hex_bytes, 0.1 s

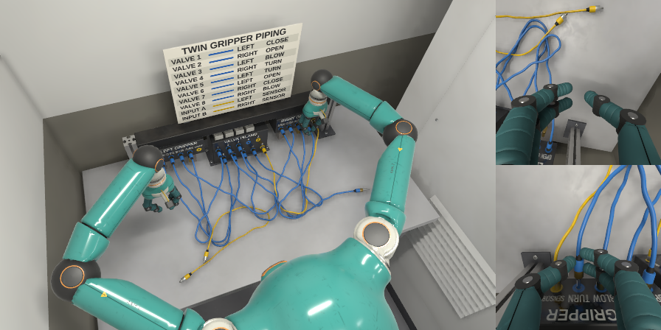R 258 996 872, 1 100 -1, -93 0 -38, 6, tips 0 -12 145, 12 10 147, -12 12 146. L -229 927 502, -1 100 0, -85 0 -53, 15, tips 0 17 146, 12 -16 146, -12 -15 147. Base. Camera 1128, 2 82 58, 100 -2 0

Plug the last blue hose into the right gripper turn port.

7DF7FE7FD800800800FFF800800800800800800800800800800800800800800800E11800800800800800800800800800800800800
